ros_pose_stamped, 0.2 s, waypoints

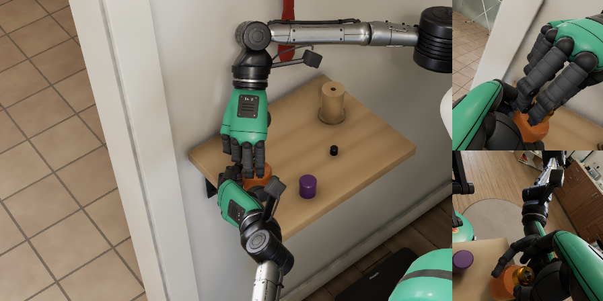R 497 -33 86, -1 3 -100, -47 88 3, 31, tips 15 22 125, 24 68 126, 7 67 126, -10 40 66, -22 39 60. L 504 -39 40, 19 -90 -40, -98 -20 -2, 44, tips 15 -13 124, 20 -71 125, 4 -73 125, -12 -73 122, -27 -87 109. Camera -20 659 1083, 43 -51 -74, -80 -59 -6
right_pose: {position: {x: 0.4966, y: -0.0329, z: 0.0863}, orientation: {x: 0.241, y: -0.970, z: -0.017, w: 0.002}}
right_gripper: {position: 0.0305}
right_thumb: {thumb_x: 0.0147, thumb_y: 0.0220, thumb_z: 0.1250}
right_index: {index_x: 0.0236, index_y: 0.0684, index_z: 0.1259}
right_middle: {middle_x: 0.0065, middle_y: 0.0666, middle_z: 0.1257}
right_ring: {ring_x: -0.0098, ring_y: 0.0399, ring_z: 0.0663}
right_little: {little_x: -0.0216, little_y: 0.0388, little_z: 0.0599}
left_pose: {position: {x: 0.5042, y: -0.0389, z: 0.0397}, orientation: {x: 0.644, y: -0.535, z: 0.431, w: 0.338}}
left_gripper: {position: 0.0441}
left_thumb: {thumb_x: 0.0151, thumb_y: -0.0132, thumb_z: 0.1239}
left_index: {index_x: 0.0204, index_y: -0.0714, index_z: 0.1250}
left_middle: {middle_x: 0.0042, middle_y: -0.0733, middle_z: 0.1254}
left_ring: {ring_x: -0.0116, ring_y: -0.0731, ring_z: 0.1218}
left_little: {little_x: -0.0274, little_y: -0.0871, little_z: 0.1092}

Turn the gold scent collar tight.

right_pose: {position: {x: 0.4988, y: -0.0326, z: 0.0856}, orientation: {x: 0.013, y: -1.000, z: -0.018, w: 0.001}}
right_gripper: {position: 0.0104}
right_thumb: {thumb_x: 0.0148, thumb_y: 0.0235, thumb_z: 0.1249}
right_index: {index_x: 0.0236, index_y: 0.0601, index_z: 0.1258}
right_middle: {middle_x: 0.0065, middle_y: 0.0589, middle_z: 0.1257}
right_ring: {ring_x: -0.0098, ring_y: 0.0399, ring_z: 0.0664}
right_little: {little_x: -0.0215, little_y: 0.0388, little_z: 0.0600}
left_pose: {position: {x: 0.5037, y: -0.0395, z: 0.0356}, orientation: {x: 0.649, y: -0.528, z: 0.428, w: 0.343}}
left_gripper: {position: 0.0298}
left_thumb: {thumb_x: 0.0153, thumb_y: -0.0424, thumb_z: 0.1179}
left_index: {index_x: 0.0199, index_y: -0.0548, index_z: 0.1204}
left_middle: {middle_x: 0.0041, middle_y: -0.0641, middle_z: 0.1223}
left_ring: {ring_x: -0.0114, ring_y: -0.0683, ring_z: 0.1205}
left_little: {little_x: -0.0331, little_y: -0.0839, little_z: 0.1100}
